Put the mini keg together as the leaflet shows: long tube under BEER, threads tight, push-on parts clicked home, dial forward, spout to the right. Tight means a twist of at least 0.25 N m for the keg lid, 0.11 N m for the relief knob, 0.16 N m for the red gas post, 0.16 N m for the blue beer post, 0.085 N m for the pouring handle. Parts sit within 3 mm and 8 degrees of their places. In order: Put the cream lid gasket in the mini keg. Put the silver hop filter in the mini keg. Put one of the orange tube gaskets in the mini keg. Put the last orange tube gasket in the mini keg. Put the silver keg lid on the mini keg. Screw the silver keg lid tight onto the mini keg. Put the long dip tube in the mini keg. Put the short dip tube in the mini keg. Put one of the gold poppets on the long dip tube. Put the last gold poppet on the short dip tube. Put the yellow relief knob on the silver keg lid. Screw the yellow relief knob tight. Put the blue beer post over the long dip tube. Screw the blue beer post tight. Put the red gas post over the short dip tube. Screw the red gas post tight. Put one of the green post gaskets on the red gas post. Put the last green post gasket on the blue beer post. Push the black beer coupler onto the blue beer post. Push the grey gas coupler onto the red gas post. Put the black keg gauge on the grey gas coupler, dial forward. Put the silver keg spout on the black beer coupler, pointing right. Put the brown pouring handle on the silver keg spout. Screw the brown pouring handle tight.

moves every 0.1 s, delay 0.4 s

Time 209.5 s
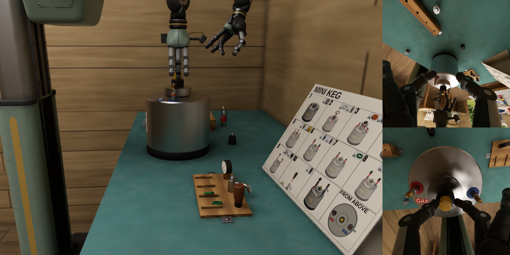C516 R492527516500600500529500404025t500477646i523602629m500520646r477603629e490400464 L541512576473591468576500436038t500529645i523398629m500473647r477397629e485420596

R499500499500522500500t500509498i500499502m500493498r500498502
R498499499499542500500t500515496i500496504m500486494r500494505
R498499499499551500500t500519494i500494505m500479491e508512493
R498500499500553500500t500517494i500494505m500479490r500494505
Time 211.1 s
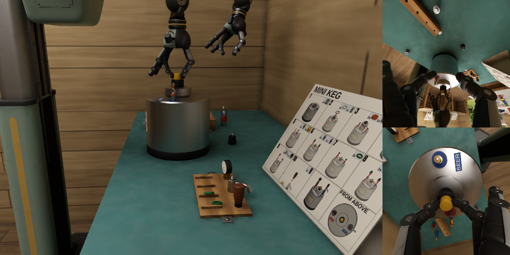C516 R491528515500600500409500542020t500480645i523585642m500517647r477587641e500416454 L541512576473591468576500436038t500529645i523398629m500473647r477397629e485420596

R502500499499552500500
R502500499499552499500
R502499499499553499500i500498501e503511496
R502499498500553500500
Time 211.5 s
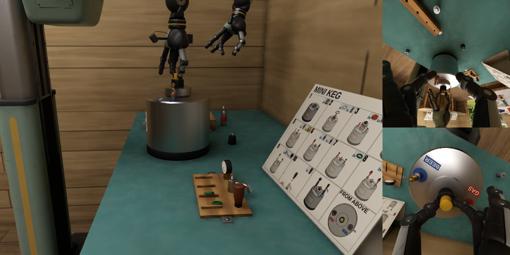C516 R491528516500600500477500597020t500480645i523582643m500517647r477586642e501421451 L541512576473591468576500436038t500529645i523398629m500473647r477397629e485420596

R502500498500552500500
R501500497499548499500e502509497
R501500497499531499500
hold
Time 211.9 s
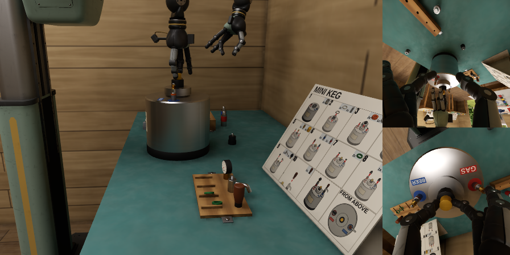C516 R491528516499600500553500585020t500480645i523580644m500517646r477586642e503427450 L541512576473591468576500436038t500529645i523398629m500473647r477397629e485420596

hold
R501499497500500500500
hold
Rt500511496i500499500m500482493
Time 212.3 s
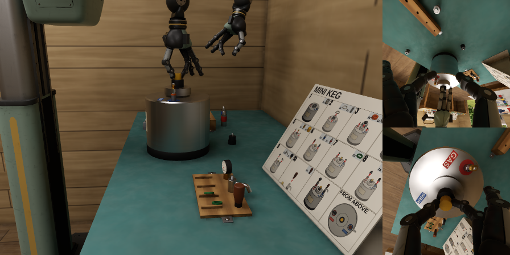C516 R492528516500600500581500559020t500479645i523580644m500517646r477586642e503429449 L541512576473591468576500436038t500529645i523398629m500473647r477397629e485420596

Rt500504499m500494498
Rt500499500i500501500m500501500
Ri500501500
Rm500501500
Rt500499500
Rt500497500m500503500
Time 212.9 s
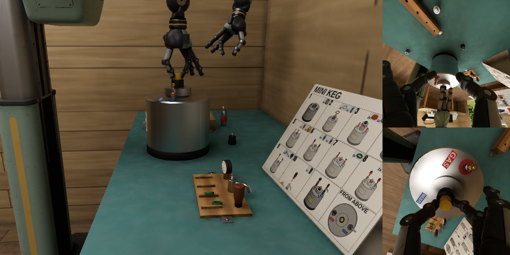C516 R492528516500600500581500559023t500478645i523580644m500518647r477586642e503430449 L541512576473591468576500436038t500529645i523398629m500473647r477397629e485420596

Rt500496500m500504500
Rm500503500
Rt500499500i500510494m500503500r500507495
R498500499500496500500i500513492r500509494
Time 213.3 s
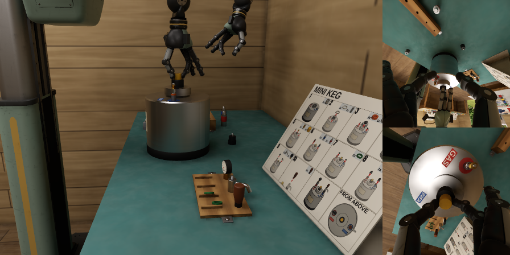C516 R492528516500600500581500559027t500476645i523580644m500520647r477586642e503429449 L542512576473591468576500435038t500529645i523398629m500473647r477397629e485420596

R498500499500478500500i500513492r500509494
R499499499501458500500i500512491r500509493
R499499499501449500500i500510492e498489502
R498499499500448500500i500508494
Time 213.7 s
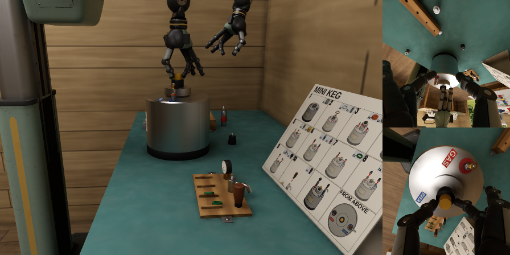C516 R492528516500600500576500565032t500474645i523590639m500523647r477593637e503429449 L541512576473591468576500436038t500529645i523398629m500473647r477397629e485419596

R498499499500448500500r500504497e497487505
R499499499501448500500
R499499498501448500500i500501499r500504496
R498499498501448500500r500503497e496487505
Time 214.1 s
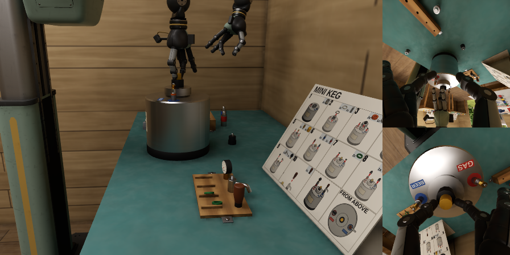C516 R492528516500600500510501599032t500474645i523601630m500524647r477598634e502425451 L541512576473591468576500436038t500529645i523398629m500473647r477397629e485419596

R499500499501448500500
R499499499501447500500
R498499499500448500500e496489506
R499499498500448500500
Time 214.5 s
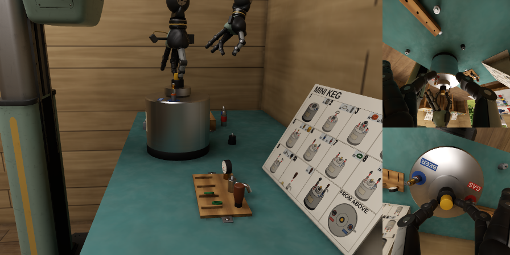C516 R492528516500600500436500577032t500474645i523602629m500524647r477601630e501419452 L542512576473591468576500436038t500529645i523398629m500473647r477397629e485420596

R499499499501447500500e494486507
R499499498501447500500
R499499498501448500500
R499500499501448500500
